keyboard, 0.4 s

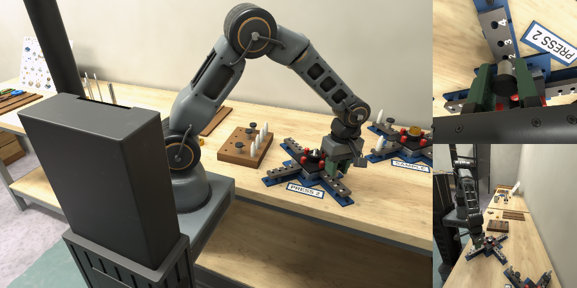R 323 525 661, -1 100 0, -97 -1 -24, 27. Base. Camera 1465, -3 54 84, 100 5 0

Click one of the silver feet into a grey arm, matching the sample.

> f14 x8
